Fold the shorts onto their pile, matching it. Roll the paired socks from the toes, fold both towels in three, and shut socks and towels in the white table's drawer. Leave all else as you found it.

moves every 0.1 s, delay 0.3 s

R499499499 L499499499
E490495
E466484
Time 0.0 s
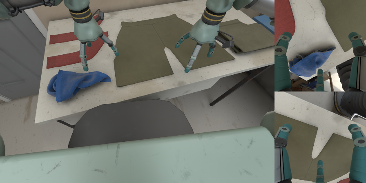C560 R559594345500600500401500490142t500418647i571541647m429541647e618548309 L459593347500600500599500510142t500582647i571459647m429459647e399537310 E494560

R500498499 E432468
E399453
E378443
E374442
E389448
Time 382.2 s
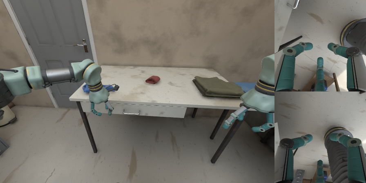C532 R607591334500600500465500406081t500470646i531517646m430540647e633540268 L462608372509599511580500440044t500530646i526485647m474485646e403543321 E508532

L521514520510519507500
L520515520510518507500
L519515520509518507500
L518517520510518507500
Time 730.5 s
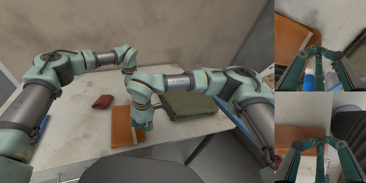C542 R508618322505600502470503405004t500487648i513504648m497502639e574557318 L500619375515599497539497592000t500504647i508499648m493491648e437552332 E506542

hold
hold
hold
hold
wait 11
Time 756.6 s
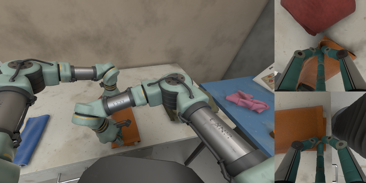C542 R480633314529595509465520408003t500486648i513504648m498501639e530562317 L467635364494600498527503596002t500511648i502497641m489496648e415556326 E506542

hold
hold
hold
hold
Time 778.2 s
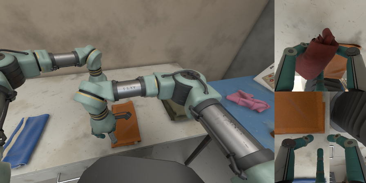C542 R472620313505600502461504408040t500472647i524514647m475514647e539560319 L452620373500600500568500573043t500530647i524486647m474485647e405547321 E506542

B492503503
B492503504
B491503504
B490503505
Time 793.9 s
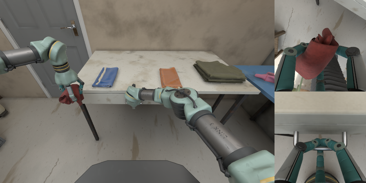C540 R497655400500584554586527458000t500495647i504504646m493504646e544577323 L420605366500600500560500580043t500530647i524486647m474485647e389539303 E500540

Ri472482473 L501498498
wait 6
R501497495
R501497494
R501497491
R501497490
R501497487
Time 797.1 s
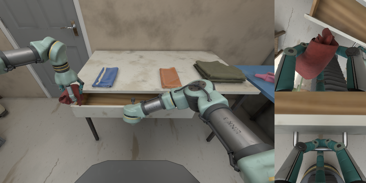C540 R496655365500584555586528458000t500495646i504504645m493504645e556570325 L420605366500600500560500580043t500530647i524486647m474485647e389539303 E500540

R502497459
R502497461
R501497462e488496500
R502497464e486489501
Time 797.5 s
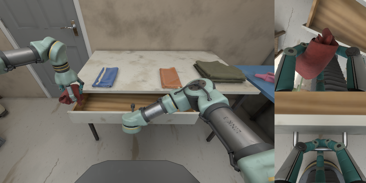C540 R496655353500584555586528458000t500495646i504504645m493504645e556569325 L420605366500600500560500580043t500530647i524486647m474485647e389539303 E500540

R502497466e483485501
R502497468e481487500
R502497470e482486500
R502497473e482489499
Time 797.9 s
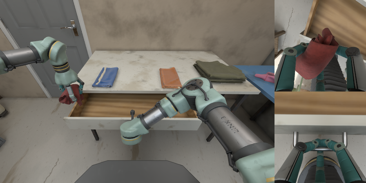C540 R496655343500584555586528458000t500495646i504504645m493504645e552567325 L420605366500600500560500580043t500530647i524486647m474485647e389539303 E500540

R502497474e482488499
R502497475e480488498
R502497476e482490498
R502497476e481492497
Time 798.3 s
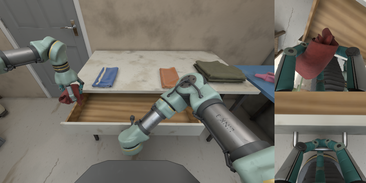C540 R496655335500584555586528458000t500495646i504504645m493504645e546563325 L421605366500600500560500580043t500530647i524486647m474485647e389539303 E500540

R502497478e482492497
R502497479e484494497
R502497481e485494497
R502497484
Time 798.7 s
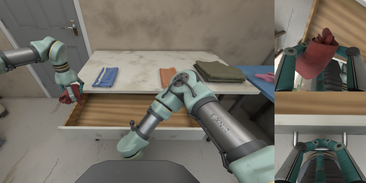C540 R495655328500584555586528458000t500495646i504504645m493504645e540560324 L421605366500600500560500580043t500530647i524486647m474485647e389540303 E500540

R502497488
R502497491
hold
hold
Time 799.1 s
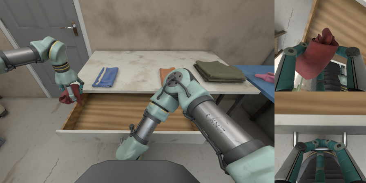C540 R495655324500584555586528458000t500495646i504504645m493504645e536559324 L421605366500600500560500580043t500530647i524486647m474485647e389539303 E500540

hold
hold
Rt500522484i476484477m526485477 L504499498
Rt500504494i493494491m509495491 L507499498
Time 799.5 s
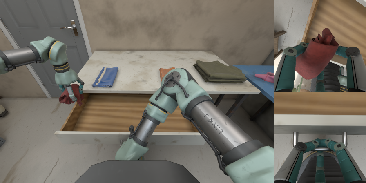C540 R495655322500584554586527458000t500495646i504504645m493504645e535559324 L421605366500600500560500580043t500530647i524486647m474485647e389539303 E500540

Rt500486499i515507500m487508500 L512501499
Rt500475501i523512502m479513502 L515502499
Rt500477502i522512503m478514502 L518504499
Rt500485501i514508502m486508501 L520506499
R501499500m495503500 L522507500
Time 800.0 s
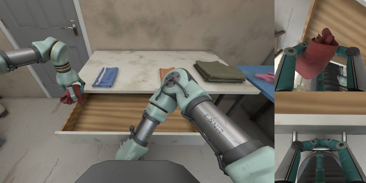C540 R496655322500584554586527458019t500482645i514508644m484509645e535559324 L423606367500600500560500580043t500530647i524486647m474485647e390540304 E500540

Rm500500501 L524508500
L525509500
Rm501499500 L527510500
L527511500
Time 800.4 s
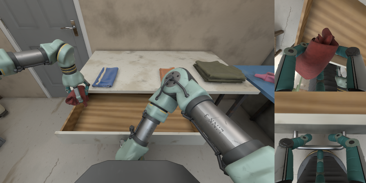C540 R496655322500584554586527458049t500468646i527516646m471517646e535559324 L428608367500600500560500580043t500530647i524486647m474485647e392541306 E500540

L528511500
L528511501
L528512500
R501496497 L528513500
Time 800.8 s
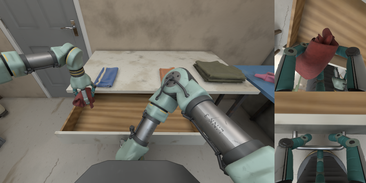C540 R496655322500584554586527458048t500468646i528516646m472516647e535559324 L437612367500600500560500580043t500530647i524486647m474485647e396543310 E500540

R501494495 L527513500
R500489491 L527514501
R500484488 L526515501
R500479486 L527518502
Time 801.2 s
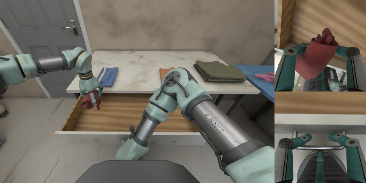C540 R496654322500584554586527458048t500468646i528516646m472516646e535558324 L445616367500600500560500580043t500530647i524486647m474485647e401546314 E500540

R501476486 L528521502
R501474488 L529523502
R501473490 L530525503
R504470495 L530527502
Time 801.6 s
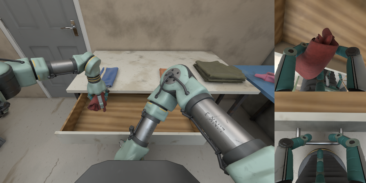C540 R495649318500584554586527458048t500468646i528516646m472516646e533554323 L453622368500600500560500580043t500530647i524486647m474485647e407549317 E500540

R508467499499500500500e515471500 L530528503
R515463504497500500500e529465501 L529528503
R522460508496500500500 L529527503
R528458510495500500500 L528526502
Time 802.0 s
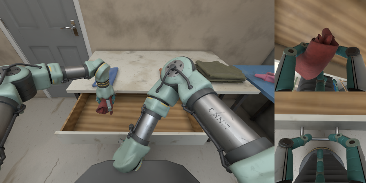C540 R496640316500584554586527458048t500468646i528516646m472516646e534547323 L462630369500600499560500580043t500530647i524486647m474485647e414555321 E500540

R533458513495500500500 L527525501
R535461515495500500500 L525522501
R536466516496500500500 L524519500
R538472519 L521516500
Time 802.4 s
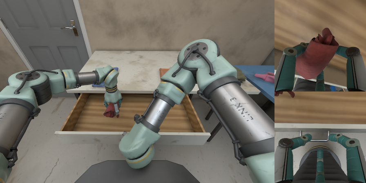C540 R503628319500586550586525457048t500468646i528516646m472516646e548535323 L471639370500600499560500580043t500530647i524486647m474485647e422561323 E500540

R539477522 L520514499
R542480527501500500500 L519513499
R546483532 L518512499
R549484537502500500500e565490477 L518511499
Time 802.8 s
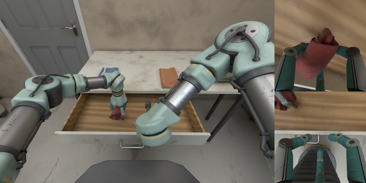C540 R515619325500588547586524456048t500468646i528516646m472516646e567527320 L477645371500600500560500580043t500530647i524486647m474485647e428565325 E500540

R551485542e563492474 L517510499
R551486545502500500500e560494472 L517510499
R550487548e554501473 L515510499
R547489549e550512477 L515509499
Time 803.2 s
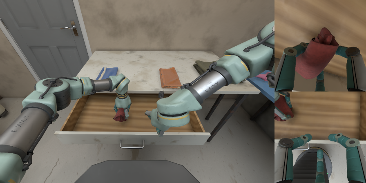C540 R529615336500588548587524456048t500468646i528516646m472516646e586523313 L483649371500600500560500580043t500530647i524486647m474485647e433568325 E500540

R544491549e540516482 L514508499
R538493548 L513507499
R532494547501500500500e521517493 L512507498
R525496546e513520499 L511506498
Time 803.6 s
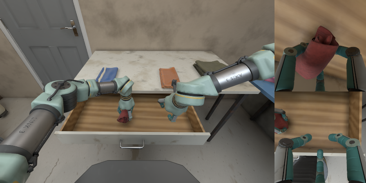C540 R544611351500587549587525456048t500468646i528516646m472516646e602524305 L487653371500600500560500580043t500530647i524486647m474485647e438571326 E500540

R520497546 L511505499
R517499546 L511504499
R515499548 L510504499
R513499550 L510504498
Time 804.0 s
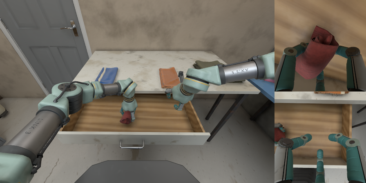C540 R553610366500587549587525457048t500468646i528516646m472516646e608529303 L491655371500600500560500580043t500530647i524486647m474485647e442573326 E500540

R512499551 L510503498
R511499550 L509503498
R510499549 L509503498
R510500546 L509503498
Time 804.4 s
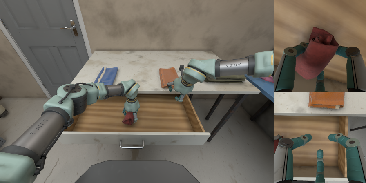C540 R557610379500587549587525456048t500468646i528516646m472516646e607532305 L494657371500600500560500580043t500530647i524486647m474485647e444574326 E500540

R508500544 L508502498
R507500539 L507501498
R505500534 L506501498
R503499528 L505500498
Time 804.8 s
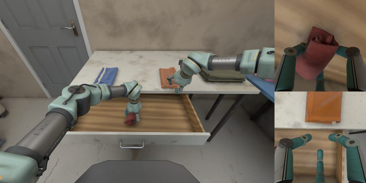C540 R561611396500587549587525456048t500467646i528516646m472516646e600538311 L498658370500600500560500580043t500530647i524486647m474485647e448575325 E500540

R502499521 L503500498
R501499513
R500498506
hold
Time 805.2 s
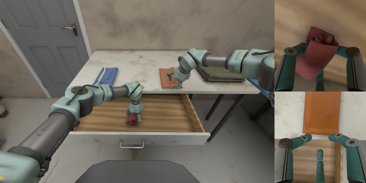C540 R563611406500587549587525457048t500467646i528516646m472516646e594542315 L500659370500600500560500580043t500530647i524486647m474485647e450576325 E500540

hold
hold
hold
hold
hold
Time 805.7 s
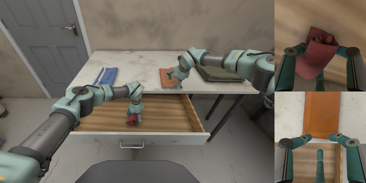C540 R563611408500587550587525457048t500468646i528516646m472516646e593543316 L500659370500600500560500580043t500530647i524486647m474485647e450576325 E500540

R498498499 L497498498
hold
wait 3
Lt500505499i507496500m494496499
Lt500518500i515491502m488493500
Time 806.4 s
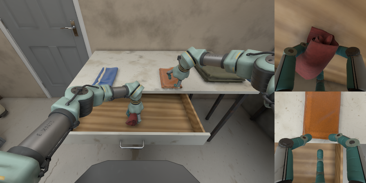C540 R563611408500587550587525457048t500468646i528516646m472516646e592543316 L499659370500600500560500580043t500530647i524486647m474485647e450576325 E500540

Li517490503m488493500
Lt500512500i517490502m489494500
Li517490500
Li517490499
Li515491498
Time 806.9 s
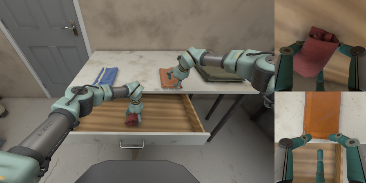C540 R563611408500587550587525457048t500468646i528516646m472516646e592543316 L499659370500600500560500580069t500545647i536479649m465479647e450576325 E500540

Li512493498
Li509495499
Li507496499
Li506496499
